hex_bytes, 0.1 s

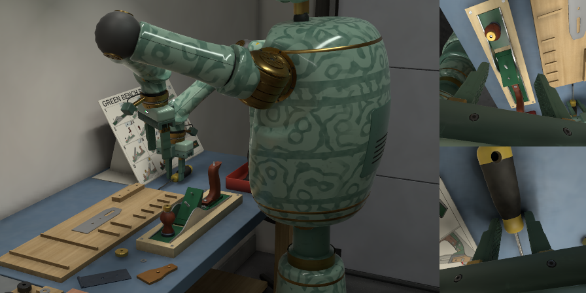R -143 717 1979, -1 100 -1, 89 0 -46, 33. L -153 496 1563, 4 100 9, -55 -5 83, 64. Base. Camera 1616, 0 30 95, 100 0 0

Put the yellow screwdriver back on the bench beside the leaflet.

8008087C3800800800A028008008008008008006BB800800800
